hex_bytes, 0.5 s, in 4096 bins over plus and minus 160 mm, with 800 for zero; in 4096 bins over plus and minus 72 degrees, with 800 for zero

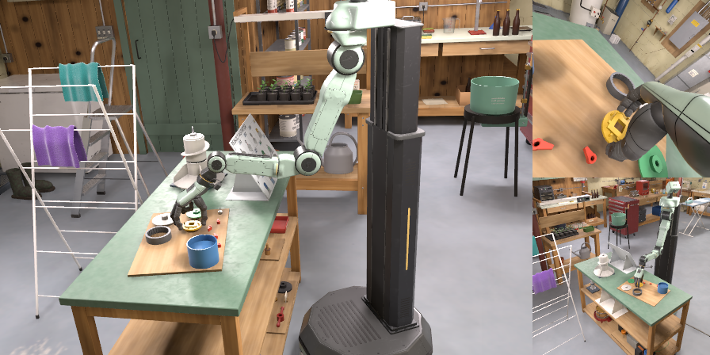R -354 946 1823, 0 100 0, -98 0 -18, 69, tips 19 12 149, 31 100 150, 8 100 150, -13 48 74. Base. Camera 982, -3 39 92, 100 7 0

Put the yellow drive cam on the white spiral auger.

7A883364D80280080E88080080080080080080080080080080081B7C4800800800
